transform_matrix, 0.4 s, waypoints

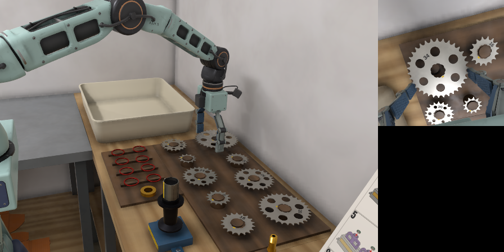R 659 217 40, 0 0 -100, 2 -100 0, 134. Base. Camera 171 -753 574, 36 84 -41, 92 -38 3
matrix: 1.000 0.017 -0.001 0.659 0.017 -1.000 0.003 0.217 0.000 -0.003 -1.000 0.040; gripper: 0.134
base: 0.000 0.000 0.000

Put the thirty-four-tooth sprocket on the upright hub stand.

matrix: 0.997 -0.081 -0.001 0.623 -0.081 -0.997 0.007 0.144 -0.001 -0.007 -1.000 0.085; gripper: 0.125
